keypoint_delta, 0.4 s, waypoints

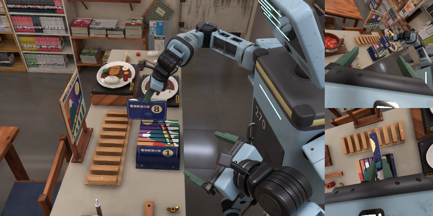R -54 721 926, -43 90 1, 4 0 100, 19. L 111 499 424, -51 42 75, 63 -41 66, 110. Base. Camera 977, 1 64 77, 100 -2 0

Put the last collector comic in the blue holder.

R558515538501501520500501482 L500500500501500500501500499
